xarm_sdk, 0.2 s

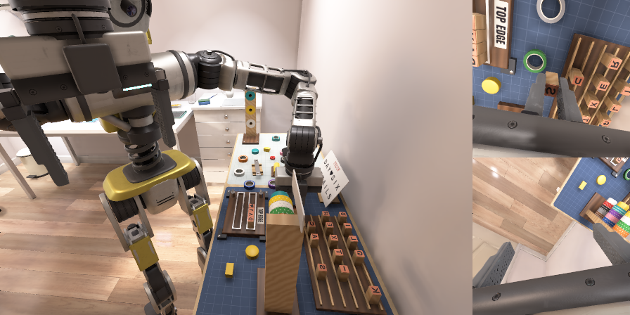R 387 -115 410, 0 0 -100, 0 100 0, 110. L 394 241 97, 1 0 -100, 71 70 1, 17. Base. Camera 650 -143 526, -69 52 -51, 63 78 -5
right.set_servo_cartesian([386.9, -115.2, 410.2, 179.9, -0.1, 180.0])
right.set_gripper_position(850)
left.set_servo_cartesian([393.8, 241.4, 97.3, 179.7, 0.3, 134.8])
left.set_gripper_position(130)
base.move(0.0, 0.0, 0.0)

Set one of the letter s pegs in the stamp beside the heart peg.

right.set_servo_cartesian([386.9, -115.3, 410.2, 180.0, -0.1, 180.0])
left.set_servo_cartesian([341.8, 231.8, 97.1, 179.9, 0.0, 134.8])
left.set_gripper_position(0)
base.move(-0.1, -0.1, 0.0)
